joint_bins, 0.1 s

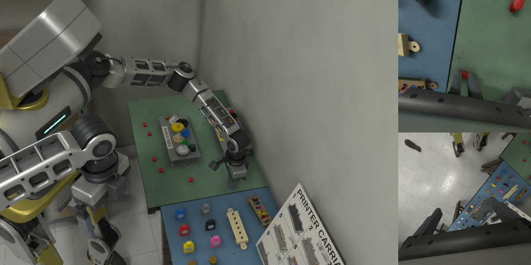R joints 133 37 -102 102 -54 97 -117, 379 -140 436, 0 0 -100, 0 100 0, 110. L joints 57 54 -79 74 75 -69 63, 470 374 14, 0 0 -100, -67 74 0, 14. Torso joints 479. Base. Camera 733 -484 1129, -30 64 -70, 88 47 5

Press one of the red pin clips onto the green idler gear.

128 128 128 128 128 128 128 255 132 134 130 138 129 121 131 0 128 128 128 128
